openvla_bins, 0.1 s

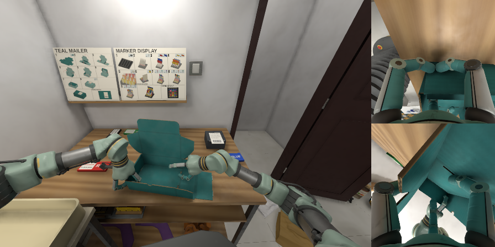R -42 223 633, -78 30 56, -28 64 -72, 69, tips 0 -42 145, 37 22 146, -37 22 146. L -265 288 581, -1 86 51, -41 -46 79, 9, tips 0 14 127, 9 0 124, -13 -7 128. Base. Head -12 30. Camera 562, 0 -86 -51

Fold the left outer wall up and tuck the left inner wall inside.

128 128 128 128 128 128 152 128 128 128 128 128 128 128 128 128 128 128 128 128 128 128 0 128 128 128 128 128 128 128 128 128 128 128 128 128 128
